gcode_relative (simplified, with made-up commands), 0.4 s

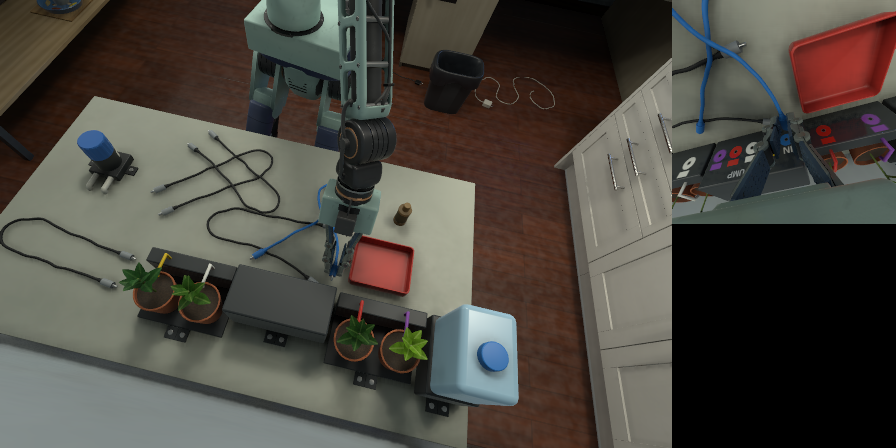R 552 331 60, 37 5 -93, -14 99 0, 12. Base. Camera 790 371 703, -45 -10 -89, -37 93 8

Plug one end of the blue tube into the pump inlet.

G91 G1 X14.5 Y-5.4 Z-1.7 A-0.1 B-0.7 C0.0 S0.0
